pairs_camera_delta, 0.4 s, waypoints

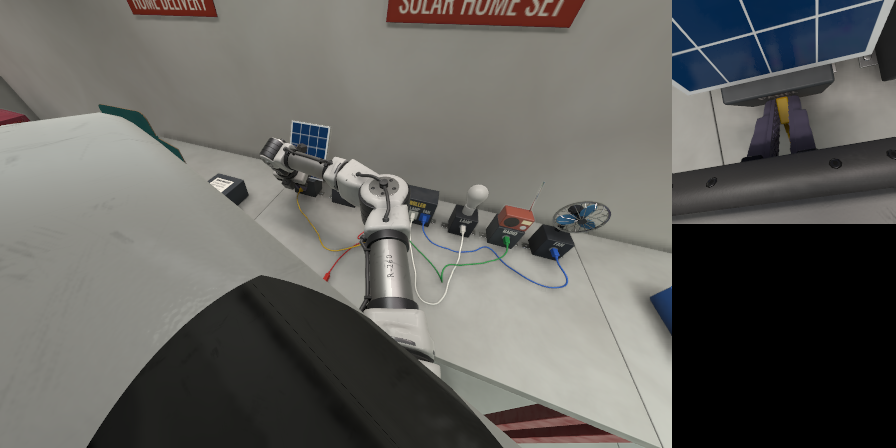R -127 -139 833, 19 25 95, 93 27 -26, 11. Base. Camera 547, 0 -70 -71

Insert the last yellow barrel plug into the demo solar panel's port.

position x=+0 y=+1 z=-1 rotation rx=-0.4 ry=+0.1 rz=+0.0 grip=+15 | base forward=+0 left=+0 turn_left=+0.0
